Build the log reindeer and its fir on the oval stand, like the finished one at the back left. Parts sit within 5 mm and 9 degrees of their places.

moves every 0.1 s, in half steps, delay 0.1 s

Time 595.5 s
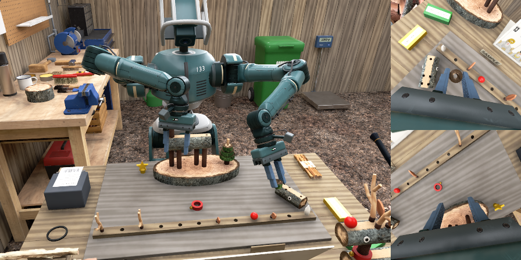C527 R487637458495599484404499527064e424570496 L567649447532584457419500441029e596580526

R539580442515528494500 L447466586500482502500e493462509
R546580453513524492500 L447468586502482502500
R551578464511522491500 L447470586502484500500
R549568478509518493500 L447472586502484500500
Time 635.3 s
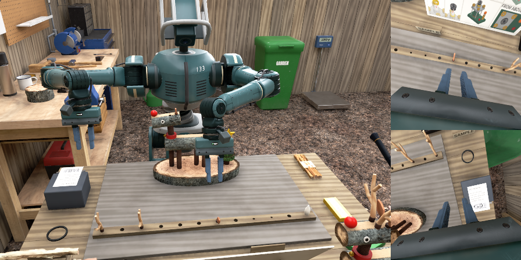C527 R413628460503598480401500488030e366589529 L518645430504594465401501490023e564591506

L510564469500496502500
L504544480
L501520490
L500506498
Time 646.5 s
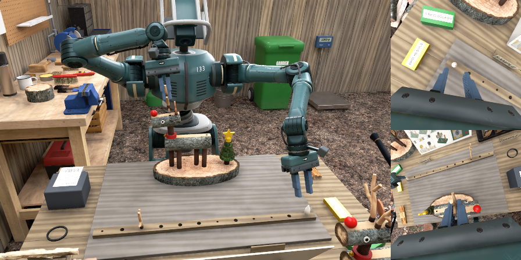C527 R478595483515591462401511487007e397562509 L590657437516591463408500461035e600586528

hold
hold
hold
R500506500498500500500 L503518494502500498500
R502512500496498498500 L506536487502502498500
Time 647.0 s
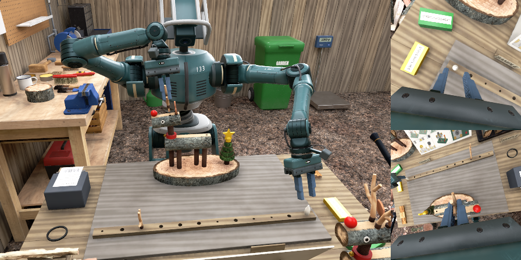C527 R478595483515591461401511487007e397562509 L591658436515591462408500462035e600587527

R502514498 L506548481
R502512498 L507548479
R502512500 L506540483
R502514500 L503530488
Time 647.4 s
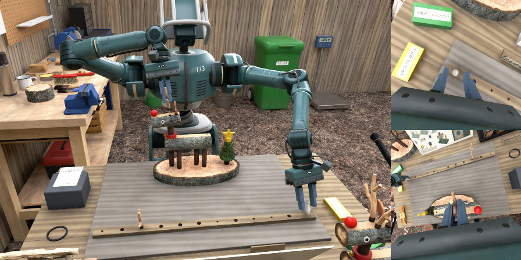C527 R479597483516590460402512486007e396563509 L592668433516591463407501463035e597594523

L503514494
hold
hold
L500500500500500500465
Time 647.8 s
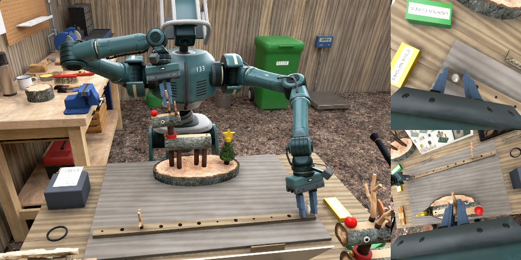C527 R479599483516590460402512486007e396564509 L593671431516591462407500463035e596595522

hold
hold
hold
hold
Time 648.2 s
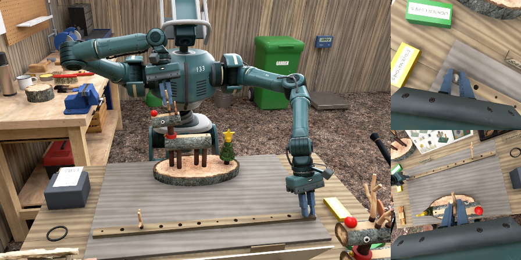C527 R479599483516590460402512486007e396564509 L593671431516591462407500463015e596595522

hold
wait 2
R500512502
R502520502500500500513
R500516500
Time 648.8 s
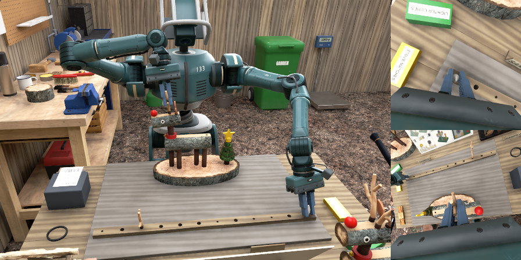C527 R479601483516590460402512487009e396565508 L593671431516591462407500463015e596595522

hold
R500500500
R500496502 L500496500
R497480510 L500482500
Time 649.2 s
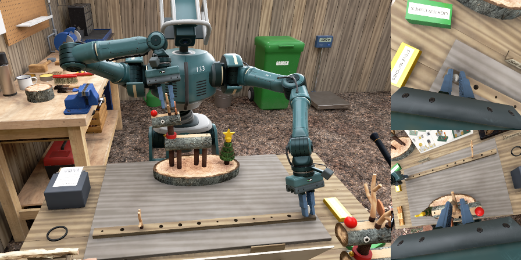C527 R479601483516590460402512486020e396565508 L593671431516591462407501463015e596595522

R494460517 L498468502
R491448523 L489464509
R487448523e496474520 L478466517
R476460513 L460462533
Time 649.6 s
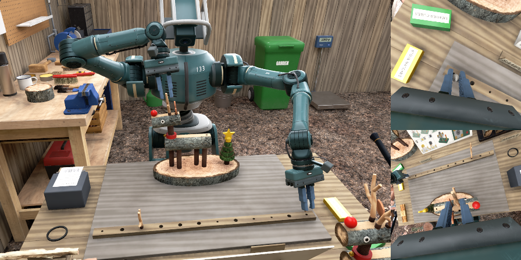C527 R477592487516590460402512486020e395561511 L590664433516591462407500463015e597591524

R464478498500500502500 L444456547
R449496473502500502500 L431452554
R440512448502502502507 L426452557e505452521
R444532429501502504500 L424454559
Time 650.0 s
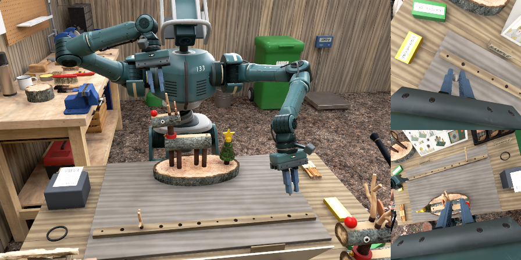C527 R467590482515591461401511487023e388564514 L576654444516591462407500463015e600581529

R458548416501500504500 L424454561
R472558414501500504500 L424456559
R483564413501500504500e502530482 L424456559
R489566414501500504500e513522479 L422456561
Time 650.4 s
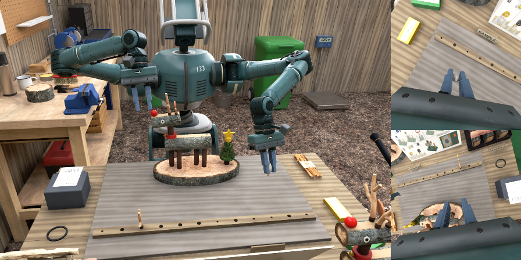C527 R460602464512592462401508487027e386572511 L560644457516591462407500463015e600573532

R493568414501502506500 L422458561
R497570415 L422460561502500500500
R500572417501500504500 L422462561
R502570420501500504500 L422462561e463458493
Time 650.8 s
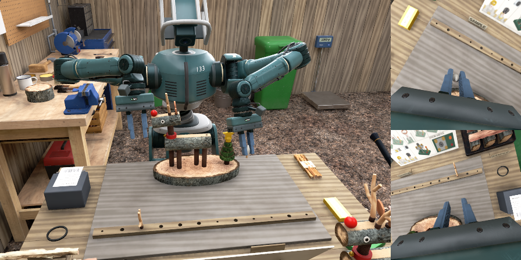C527 R459617446509593464401504488027e391578505 L543635470516591462407500463015e595566532

R504572420501500504500 L422462561
R506574420500500504500 L422464563
R508576420500500504500 L422468561
R509574425 L424474559
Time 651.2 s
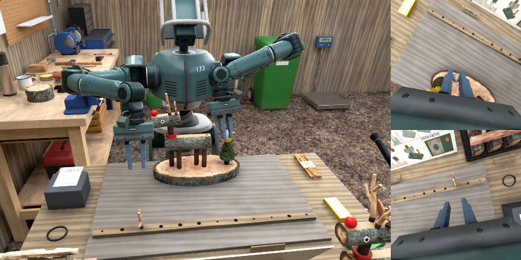C527 R459633429505594465401501488027e400585498 L526627483516591462407500463015e585557530

R510572433500500502500 L429482556
R508558451500502502500 L446494542
R508540469 L467506526502500500500e467486494
R506520485 L484508512
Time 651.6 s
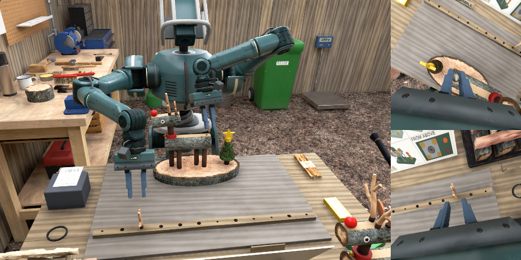C527 R461646418504594466401500488027e409592493 L514625492516591463407501463015e576553528

hold
R502500500500500500500
hold
R500502498 L500502500
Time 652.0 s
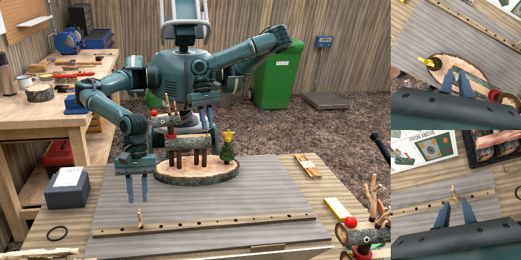C527 R461646417504594466401500488027e410592493 L513625493516592463407501463015e575552528

R503514494498498500500 L500506502498500500500
R505528491 L498512504
R504542486 L498514502
R504548482498500500500 L500512500
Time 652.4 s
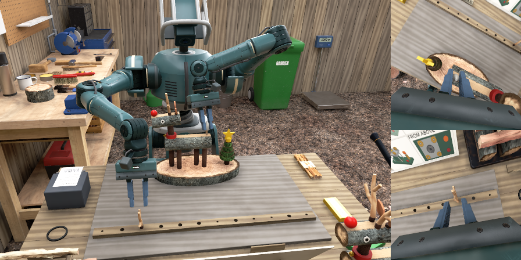C527 R462652415504594465401500487027e412595492 L513627493516591462407500463015e574553527

R504548482 L502512500
R502544484 L500514500
R502534486 L500518500
R499524490 L500520500
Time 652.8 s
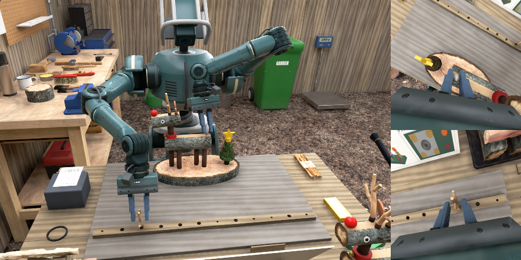C527 R462661412504593464401500487027e415600491 L513631493516591462407501462015e574554526

R500510496 L500512500
L500504502
hold
R500500500500500500473
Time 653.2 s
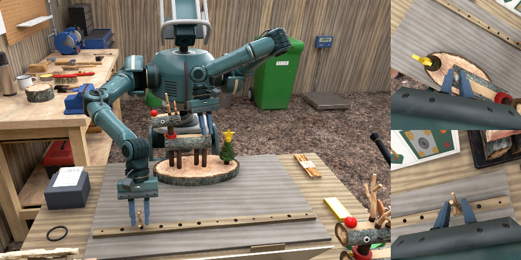C527 R462663411504593464401500487027e416601491 L513632493516591462407500463015e574554525

hold
hold
hold
hold
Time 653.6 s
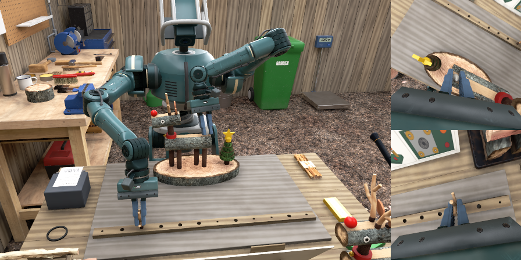C527 R463663411504593464401500487007e416601491 L513632493516591462407500463015e574554525

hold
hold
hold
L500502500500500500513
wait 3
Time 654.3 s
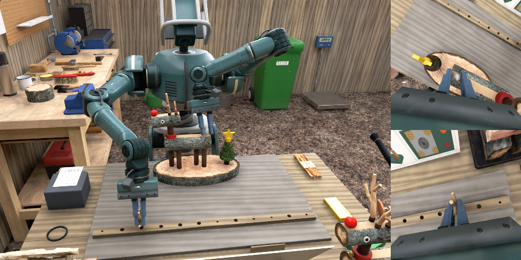C527 R463662411504593464401500487007e416601491 L513632493516591462407500463028e574554525

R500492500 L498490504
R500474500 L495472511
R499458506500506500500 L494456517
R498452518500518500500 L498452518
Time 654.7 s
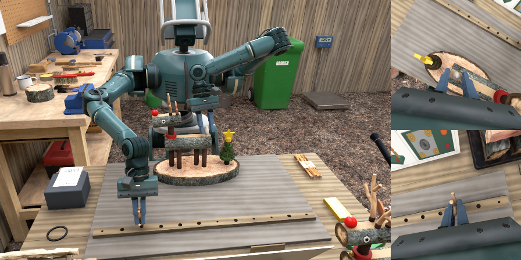C527 R463659411504593464401500488008e415598491 L512628495516591462407500463028e574552527

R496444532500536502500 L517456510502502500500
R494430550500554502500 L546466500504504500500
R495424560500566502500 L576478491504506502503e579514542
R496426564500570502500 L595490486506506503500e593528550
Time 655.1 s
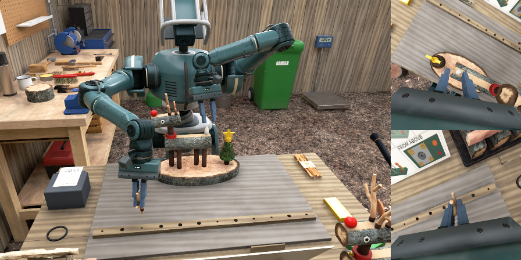C527 R462646420492593464402499519007e413589493 L519620496514592463406500465028e585552534

R496432562502572502500 L603498481508508503500e596544552
R497436560502574502500 L605504479508510501500e590554554
R499440560502574502500e530456504 L605506479508510501500e580554556
R499442560504574502500 L603508481508510501500e568554555
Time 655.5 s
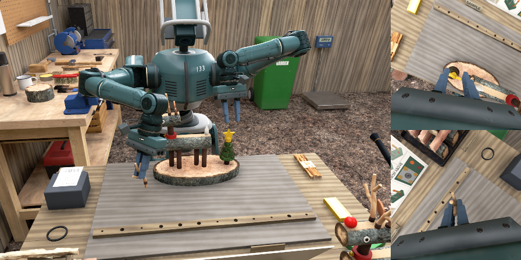C527 R460631433473593473425498566007e416580494 L541619492510594468404500471031e604563546

R500444561504574502500e529458508 L603510479508510501500e556552553
R502446561504572502500e531448514 L605514479510512501500e546550550
R502446561502572502500e530436522 L605516479510512501500e539544545
R504448561502572502500e527434528 L603516479508510501500
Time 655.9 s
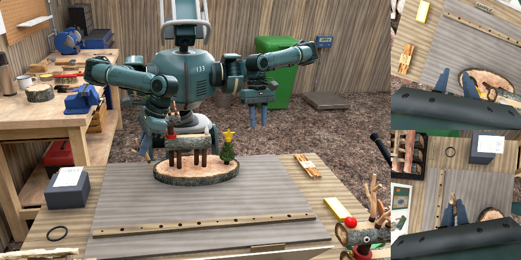C527 R460619446462592493470496595007e423568497 L564622488505596474402500479031e615574557

R506450563502574500500e527436530 L601518478506508501500
R506450563504574500500e519448529 L597520478506508499500
R508450564504572500500e505464523 L581520482504506499500
R510452566504572500500e492474519 L558516485502504500500
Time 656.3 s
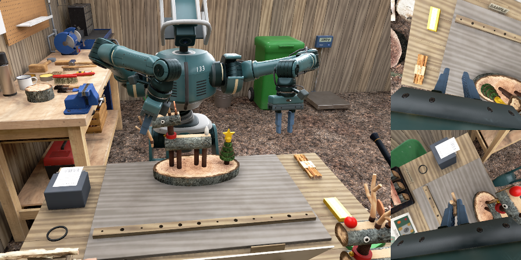C527 R462608459463592515525494597007e426557503 L585626484503598479401500485031e619581562

R512452568504572500500e481476520 L533510490502502500500
R513452572504572500500e475472525 L515506496
R517456577502572500500e468468530
R522458581502572498500e461466537
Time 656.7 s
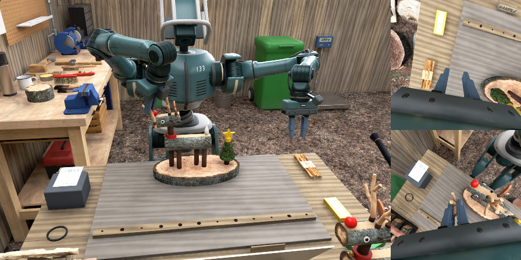C527 R464597474476591533571493570007e421551508 L592628482502598480401500486031e619582563

R530468586502572498500e458466543
R535482589504568499500e455474541
R535500577504556499500e460484531
R528514552502540498500
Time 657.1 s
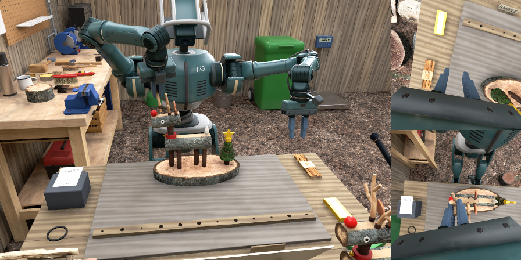C527 R470592491494591541594492532007e414546515 L592628482503598480401500486031e619582563

R519518527500522498500
R509510509
R504504502500502500500
hold
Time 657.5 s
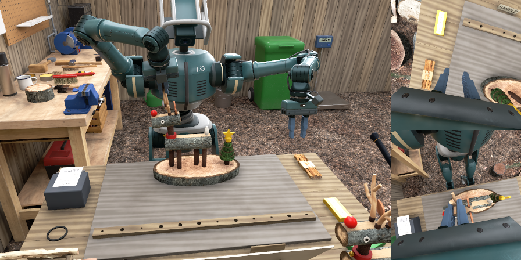C527 R474594498503591542599491513007e410544518 L592628482503598480401500486031e619582563

R500500500
R504504500500500498500
R509510505501500494500
R511516505
